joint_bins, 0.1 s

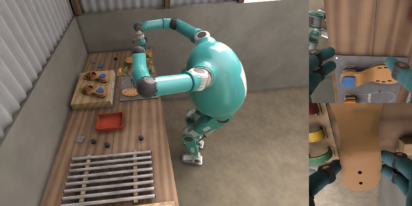R joints 99 70 -69 74 -85 99 -81, 564 -353 113, -15 -5 -99, 33 -95 0, 53, tips 0 -35 145, 12 34 147, -12 35 146. L joints 122 80 -79 123 -70 89 89, 407 194 200, -1 1 -100, 95 32 -1, 73, tips 0 46 145, 12 -44 146, -12 -44 146. Torso joints 403. Base. Camera 74 1050 956, 21 -68 -71, -97 -25 -4

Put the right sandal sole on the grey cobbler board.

132 129 130 136 131 132 137 76 128 128 128 128 128 128 128 128 128 128 128 128 128 128 128 128 147 128 128 128 128 128 128 128 128 128 128 128 128 128
